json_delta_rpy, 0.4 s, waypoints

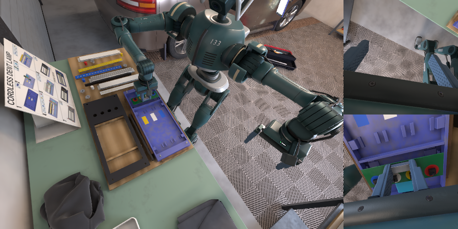R 399 -80 893, -1 -1 -100, 97 -26 0, 31. L 352 479 1101, 0 0 -100, 0 -100 0, 110. Base. Camera 748 365 1564, -47 -34 -82, -71 69 12

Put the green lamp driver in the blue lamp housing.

{"right": {"position": {"x": -0.5, "y": -0.8, "z": -13.2}, "rotation": {"roll": 0.2, "pitch": -0.2, "yaw": 0.2}, "grip": 0.00}, "left": {"position": {"x": -0.3, "y": 0.2, "z": 0.2}}}
